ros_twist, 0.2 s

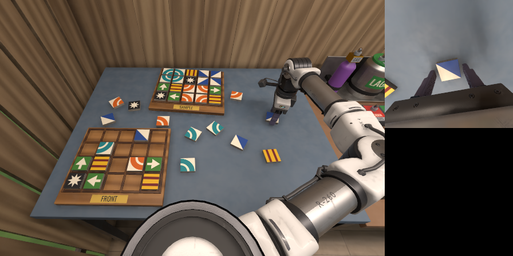R 758 -330 21, 0 -1 -100, 95 -32 1, 64. Base. Head 0 52. Camera 245 0 594, 62 0 -79, 0 -100 0

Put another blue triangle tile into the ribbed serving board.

twist: {linear: {x: -0.003, y: -0.001, z: -0.005}, angular: {x: 0.00, y: 0.00, z: 0.00}}
gripper: {position: 0.064}
cmd_vel: {linear: {x: 0.000, y: 0.000}, angular: {z: 0.00}}
head: {pan: 0.00, tilt: 0.00}
